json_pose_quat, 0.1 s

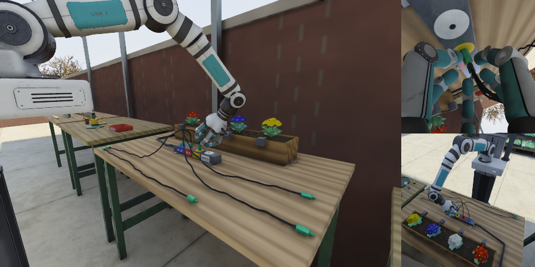R 620 -45 886, -22 57 -79, -27 74 61, 35, tips 0 -25 145, 23 -5 146, 15 20 146, -15 20 146, -23 -6 146. Base. Camera 27 -643 1119, 68 70 -22, 71 -70 -3
{"arm": {"position": [0.620, -0.045, 0.886], "rotation": [0.062, 0.167, -0.932, -0.316], "gripper": 0.035, "thumb": [0.000, -0.025, 0.145], "index": [0.023, -0.005, 0.146], "middle": [0.015, 0.020, 0.146], "ring": [-0.015, 0.020, 0.146], "little": [-0.023, -0.006, 0.146]}, "base": [0.000, 0.000, 0.000]}

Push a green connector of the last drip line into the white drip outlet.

{"arm": {"position": [0.607, -0.072, 0.911], "rotation": [0.055, 0.160, -0.945, -0.279], "gripper": 0.052, "thumb": [0.000, -0.035, 0.146], "index": [0.032, -0.010, 0.147], "middle": [0.020, 0.027, 0.147], "ring": [-0.020, 0.028, 0.147], "little": [-0.032, -0.010, 0.147]}}
